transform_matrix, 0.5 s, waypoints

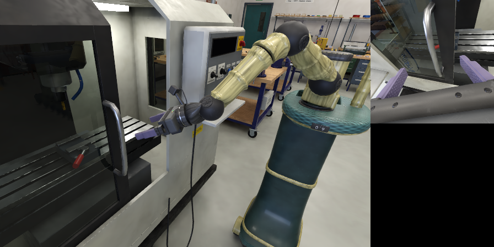R 679 -444 1146, 34 -84 -43, -93 -38 0, 110. Camera 1096 -22 1466, -74 -49 -46, -57 82 4
matrix: 0.162 -0.927 0.339 0.679 -0.394 -0.376 -0.839 -0.444 0.905 0.002 -0.426 1.146; gripper: 0.110

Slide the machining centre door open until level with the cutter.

done
